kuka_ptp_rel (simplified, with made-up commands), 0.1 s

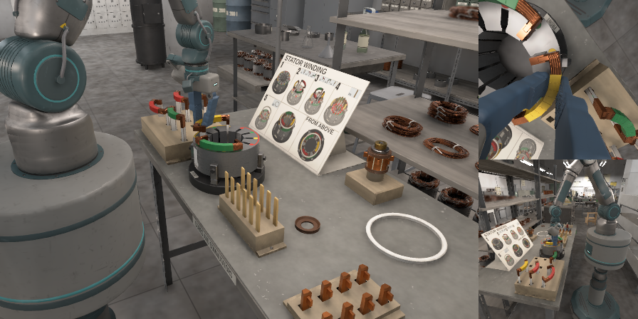R joints -6 29 126 0 24 -4, 455 48 146, 1 0 -100, -18 98 0, 15. Torso joints 256. Base. Camera -228 -739 567, 65 60 -46, 68 -73 0

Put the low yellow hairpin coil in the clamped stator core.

PTP_REL {A1 -0.94, A2 -1.92, A3 -0.36, A4 -0.40, A5 2.24, A6 -0.41}
GRIP(26.1)
